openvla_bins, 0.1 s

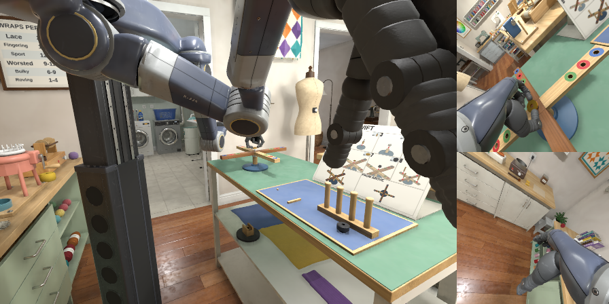R 93 14 114, 6 97 22, 15 21 -97, 96, tips 15 -12 123, 21 106 124, 4 106 125, -13 107 122, -28 104 102. L 151 -18 1238, 6 97 21, -97 11 -21, 12, tips 18 -29 107, 17 -66 107, 6 -45 63, -11 -43 56, -22 -42 51. Base. Camera 375, -4 -97 -22

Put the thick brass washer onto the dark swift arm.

128 128 128 128 128 128 255 128 128 128 128 128 128 128 128 128 128 128 128 128 128 128 129 128 128 128 127 132 0 128 128 128 128 128 128 128 128 128 128 128 128 128 128 128 128 128 128
